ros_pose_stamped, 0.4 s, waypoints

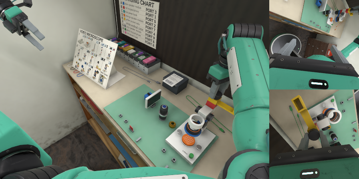R 610 -522 269, -2 -3 -100, -82 58 0, 33. L 405 145 406, 13 -64 -76, -17 -77 62, 110. Camera 132 -470 651, 62 40 -68, 52 -85 -3
right_pose: {position: {x: 0.6099, y: -0.5223, z: 0.2692}, orientation: {x: 0.460, y: -0.888, z: 0.010, w: 0.017}}
right_gripper: {position: 0.0332}
left_pose: {position: {x: 0.4049, y: 0.1447, z: 0.4063}, orientation: {x: 0.935, y: -0.060, z: 0.091, w: 0.337}}
left_gripper: {position: 0.1100}

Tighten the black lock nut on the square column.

right_pose: {position: {x: 0.6167, y: -0.5205, z: 0.2648}, orientation: {x: 0.272, y: -0.961, z: -0.014, w: 0.050}}
right_gripper: {position: 0.0280}
left_pose: {position: {x: 0.4049, y: 0.1449, z: 0.4062}, orientation: {x: 0.935, y: -0.060, z: 0.091, w: 0.337}}
